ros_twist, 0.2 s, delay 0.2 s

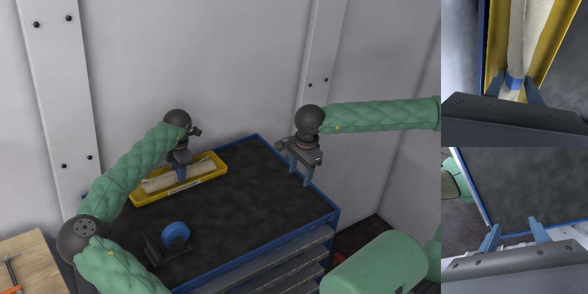R 591 -237 119, 0 0 -100, 100 1 0, 60. L 865 38 24, 0 0 -100, -100 -3 0, 43. Base. Camera -258 606 1148, 66 -42 -62, -51 -86 4

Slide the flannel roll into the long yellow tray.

right_twist: {linear: {x: -0.002, y: -0.001, z: 0.001}, angular: {x: 0.00, y: 0.00, z: 0.00}}
right_gripper: {position: 0.059}
left_twist: {linear: {x: -0.059, y: 0.018, z: 0.196}, angular: {x: 0.00, y: 0.00, z: 0.00}}
left_gripper: {position: 0.043}
cmd_vel: {linear: {x: 0.000, y: 0.000}, angular: {z: 0.00}}
